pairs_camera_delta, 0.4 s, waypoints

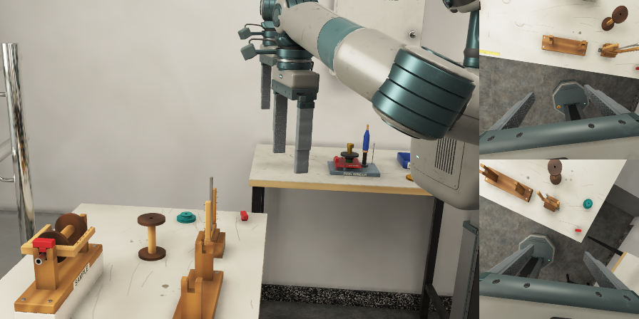R 86 -132 1368, -2 96 28, -21 -27 94, 128. L 95 -7 990, -2 96 28, -21 -27 94, 128. Base. Camera 1461, 3 -96 -28

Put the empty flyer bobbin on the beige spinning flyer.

R: position x=+1 y=+0 z=+0 rotation rx=+0.0 ry=+0.0 rz=+0.1 | L: position x=+1 y=+0 z=+0 rotation rx=+0.0 ry=+0.0 rz=+0.1 | base forward=+68 left=+22 turn_left=-1.4
